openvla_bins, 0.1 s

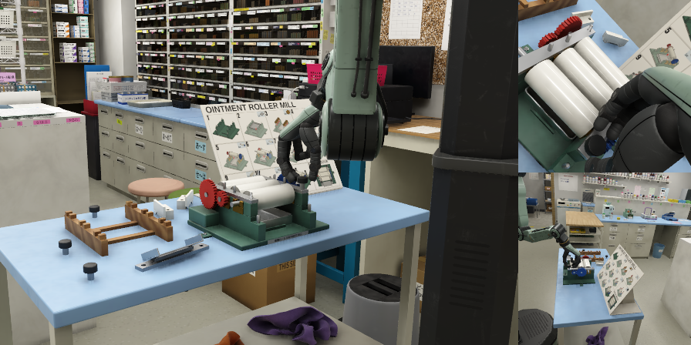R 102 4 1290, 13 99 10, -77 3 64, 34, tips 20 30 148, 31 83 150, 8 83 150, -14 48 80. Base. Camera 420, 2 -98 -22

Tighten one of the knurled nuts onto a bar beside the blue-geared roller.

128 128 128 128 128 128 75 128 128 128 128 128 128 128 128 128 128 128 128 128 128 128
